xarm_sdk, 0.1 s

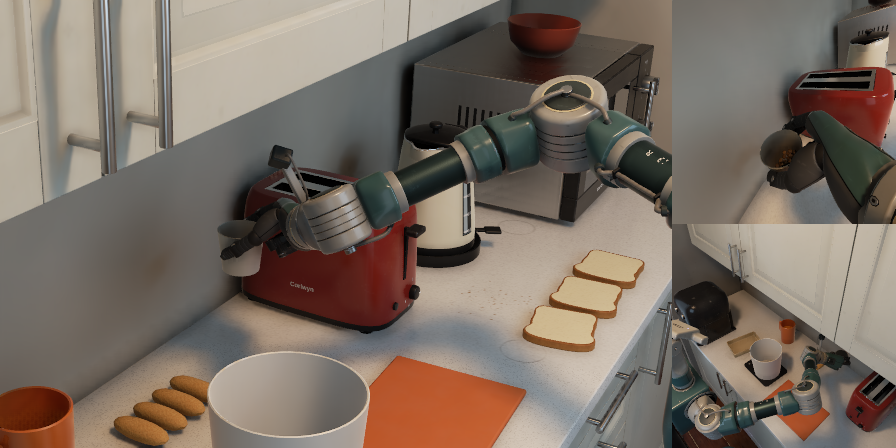R 768 -197 188, 78 19 -59, 25 -97 2, 52, tips 16 13 125, 24 80 125, 6 81 126, -10 43 56, -22 41 51. Camera -28 1001 830, 43 -81 -39, -87 -49 4
arm.set_servo_cartesian([768.0, -197.0, 188.4, 178.4, -53.8, 15.9])
arm.set_gripper_position(461)
arm.move_thumb(16.0, 13.2, 124.5)
arm.move_index(23.8, 80.0, 125.3)
arm.move_middle(6.3, 80.7, 125.5)
arm.move_ring(-10.0, 43.0, 55.7)
arm.move_little(-21.8, 41.4, 51.0)

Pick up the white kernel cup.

arm.set_servo_cartesian([729.5, -161.1, 210.3, 175.6, -50.4, 24.6])
arm.set_gripper_position(328)
arm.move_thumb(16.1, 24.6, 123.4)
arm.move_index(23.4, 74.1, 124.7)
arm.move_middle(6.2, 74.6, 124.6)
arm.move_ring(-10.2, 43.3, 55.5)
arm.move_little(-21.4, 41.4, 51.0)
